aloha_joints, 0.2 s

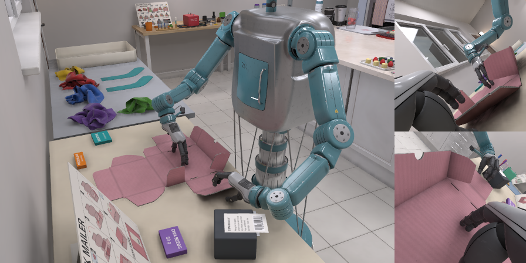R joints 38 15 -46 80 62 -71 -55, 438 -28 17, 1 0 -100, 0 100 0, 96, tips 15 -10 124, 21 104 125, 4 104 126. L joints 12 37 -10 61 129 -77 -110, 413 281 34, 26 -67 -70, -26 65 -72, 47, tips 16 -18 125, 21 -80 125, 4 -80 125. Torso joints 356. Base. Camera 891 1106 718, -38 -81 -44, -90 44 -3
[0.209, 0.654, -0.178, 1.067, 2.246, -1.351, -1.927, 0.49, 0.016, -0.018, 0.125, 0.021, -0.080, 0.125, 0.004, -0.080, 0.125, 0.656, 0.262, -0.796, 1.393, 1.082, -1.235, -0.960, 1.00, 0.015, -0.010, 0.124, 0.021, 0.104, 0.125, 0.004, 0.104, 0.126, 0.356, 0.000, 0.000, 0.000]

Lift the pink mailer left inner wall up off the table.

[0.176, 0.645, -0.206, 1.174, 2.241, -1.259, -1.889, 0.55, 0.015, -0.011, 0.125, 0.021, -0.081, 0.126, 0.004, -0.081, 0.125, 0.667, 0.245, -0.823, 1.359, 1.044, -1.249, -0.937, 1.00, 0.015, -0.009, 0.124, 0.021, 0.104, 0.125, 0.004, 0.105, 0.127, 0.354, 0.000, 0.000, 0.000]
